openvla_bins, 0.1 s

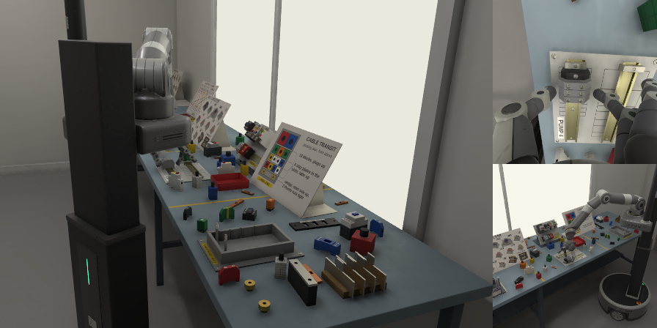R -367 -11 1953, -3 95 30, 93 -9 36, 69, tips 0 -47 176, 30 118 162, 0 45 178, -30 118 163. Base. Camera 608, 3 -96 -29

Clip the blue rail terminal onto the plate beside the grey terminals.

129 115 124 128 128 128 128 128 128 128 128 128 128 128 128 128 128 128 127 128 128 128
